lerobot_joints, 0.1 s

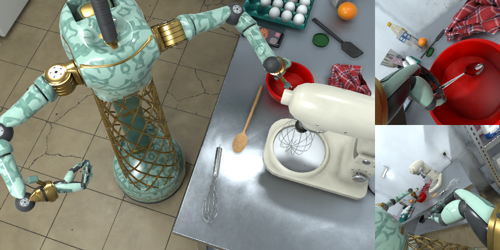R joints 91 74 65 77 -5 -87 -14, 311 -220 1110, -65 76 -5, 74 62 -26, 0, tips 11 34 103, 18 40 105, 3 41 105. L joints 140 98 22 89 50 89 -67, 235 543 948, -6 -2 -100, 39 -92 0, 0, tips 15 -28 91, 16 -44 91, 5 -34 62. Torso joints 788. Camera 866 -111 2273, -41 17 -90, 45 89 -3
{"right_j1.pos": 90.6, "right_j2.pos": 74.0, "right_j3.pos": 64.7, "right_j4.pos": 77.3, "right_j5.pos": -5.3, "right_j6.pos": -87.4, "right_j7.pos": -13.9, "right_grip.pos": 0, "right_thumb_x.pos": 11.1, "right_thumb_y.pos": 34.1, "right_thumb_z.pos": 103.4, "right_index_x.pos": 18.0, "right_index_y.pos": 40.4, "right_index_z.pos": 104.9, "right_middle_x.pos": 3.2, "right_middle_y.pos": 41.2, "right_middle_z.pos": 104.7, "left_j1.pos": 140.3, "left_j2.pos": 98.1, "left_j3.pos": 21.9, "left_j4.pos": 88.6, "left_j5.pos": 50.1, "left_j6.pos": 88.8, "left_j7.pos": -66.8, "left_grip.pos": 0, "left_thumb_x.pos": 14.8, "left_thumb_y.pos": -28.4, "left_thumb_z.pos": 90.7, "left_index_x.pos": 16.2, "left_index_y.pos": -43.8, "left_index_z.pos": 91.2, "left_middle_x.pos": 5.0, "left_middle_y.pos": -34.0, "left_middle_z.pos": 62.0, "t1.pos": 788.0}

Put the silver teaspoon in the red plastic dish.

{"right_j1.pos": 90.6, "right_j2.pos": 74.0, "right_j3.pos": 64.7, "right_j4.pos": 77.3, "right_j5.pos": -5.3, "right_j6.pos": -87.5, "right_j7.pos": -13.9, "right_grip.pos": 0, "right_thumb_x.pos": 11.3, "right_thumb_y.pos": 36.7, "right_thumb_z.pos": 102.6, "right_index_x.pos": 18.2, "right_index_y.pos": 41.2, "right_index_z.pos": 104.2, "right_middle_x.pos": 3.3, "right_middle_y.pos": 40.6, "right_middle_z.pos": 104.4, "left_j1.pos": 140.0, "left_j2.pos": 98.3, "left_j3.pos": 19.5, "left_j4.pos": 88.8, "left_j5.pos": 49.3, "left_j6.pos": 85.5, "left_j7.pos": -63.9, "left_grip.pos": 0, "left_thumb_x.pos": 15.8, "left_thumb_y.pos": -34.4, "left_thumb_z.pos": 87.6, "left_index_x.pos": 16.9, "left_index_y.pos": -39.5, "left_index_z.pos": 89.1, "left_middle_x.pos": 5.0, "left_middle_y.pos": -34.1, "left_middle_z.pos": 62.2, "t1.pos": 788.0}
